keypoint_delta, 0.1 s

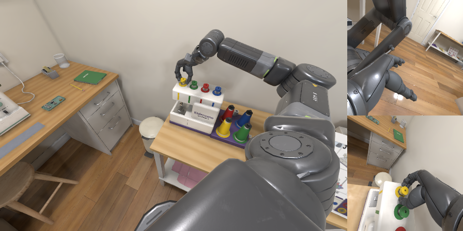R 53 396 567, 1 100 0, -70 1 72, 32, tips 15 24 124, 24 70 125, 7 70 125, -10 40 64, -22 40 57. L -219 880 -344, 12 47 -88, -99 3 -12, 96, tips 15 12 123, 21 -106 124, 4 -106 125, -13 -107 122, -28 -104 102. Base. Head -37 49. Camera 1419, 1 76 65, 100 -1 0

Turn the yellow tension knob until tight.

R501500502516499517483499483t500500500i500500500m500500500r500500502l500500501 L500500500 B500500500
